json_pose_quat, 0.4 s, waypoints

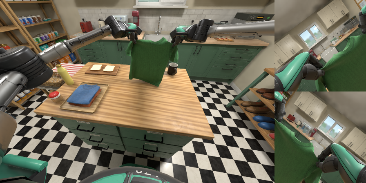R 730 -116 1228, 54 13 -83, 81 19 56, 0, tips 15 39 125, 21 50 126, 7 48 126, -13 47 121, -28 49 109. L 732 122 1237, 56 -13 -82, -80 18 -57, 0, tips 15 -37 126, 22 -52 126, 3 -51 126, -13 -47 122, -28 -49 109. Base. Head 9 43. Camera 96 12 1418, 70 11 -70, 15 -99 0
{"right": {"position": [0.730, -0.116, 1.228], "rotation": [0.182, 0.596, 0.748, 0.229], "gripper": 0.000, "thumb": [0.015, 0.039, 0.125], "index": [0.021, 0.050, 0.126], "middle": [0.007, 0.048, 0.126], "ring": [-0.013, 0.047, 0.121], "little": [-0.028, 0.049, 0.109]}, "left": {"position": [0.732, 0.122, 1.237], "rotation": [0.186, -0.597, 0.744, -0.235], "gripper": 0.000, "thumb": [0.015, -0.037, 0.126], "index": [0.022, -0.052, 0.126], "middle": [0.003, -0.051, 0.126], "ring": [-0.013, -0.047, 0.122], "little": [-0.028, -0.049, 0.109]}, "base": [0.000, 0.000, 0.000], "head": [0.150, 0.750]}

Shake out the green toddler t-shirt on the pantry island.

{"right": {"position": [0.729, -0.116, 1.230], "rotation": [0.184, 0.595, 0.747, 0.232], "thumb": [0.019, 0.074, 0.106], "index": [0.019, 0.030, 0.116], "middle": [0.005, 0.037, 0.119]}, "left": {"position": [0.731, 0.123, 1.238], "rotation": [0.188, -0.597, 0.743, -0.236], "thumb": [0.020, -0.077, 0.106], "index": [0.018, -0.030, 0.116], "middle": [0.005, -0.041, 0.120], "ring": [-0.013, -0.048, 0.122], "little": [-0.028, -0.050, 0.109]}}
